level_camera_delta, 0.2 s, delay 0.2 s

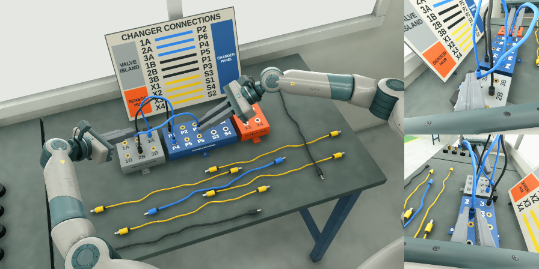R -36 955 761, -83 49 -27, -31 0 95, 13. L -261 953 737, 59 49 64, 74 0 -68, 0. Base. Camera 1053, -3 80 60, 100 4 0

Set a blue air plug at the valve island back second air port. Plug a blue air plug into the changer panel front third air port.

R508495502500500500487 L477477464500500500524 B500500500
